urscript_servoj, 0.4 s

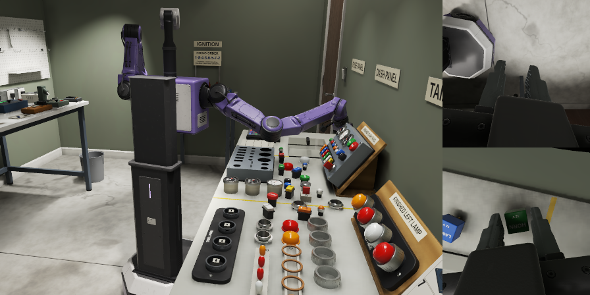R joints 147 121 65 74 -94 -106 43, 258 -817 45, 19 -28 -94, -83 -56 1, 37. L joints 168 2 -26 123 18 -53 75, 384 394 131, 0 0 -100, 100 0 0, 28. Torso joints 710. Base. Camera -1445 -836 520, 89 34 -29, 36 -93 1
servoj([2.5596, 2.1183, 1.1424, 1.2968, -1.6437, -1.8424, 0.7516]) # right
rq_move(155) # right
servoj([2.9355, 0.0399, -0.4498, 2.1428, 0.3186, -0.9287, 1.3168]) # left
rq_move(178) # left
set_torso([0.710])
set_base([0.000, 0.000, 0.0000])

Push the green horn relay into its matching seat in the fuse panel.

servoj([2.5747, 2.1377, 1.1145, 1.2893, -1.6708, -1.8023, 0.7241]) # right
servoj([2.9345, 0.0403, -0.4495, 2.1430, 0.3184, -0.9275, 1.3166]) # left
set_base([0.000, 0.000, 0.0002])
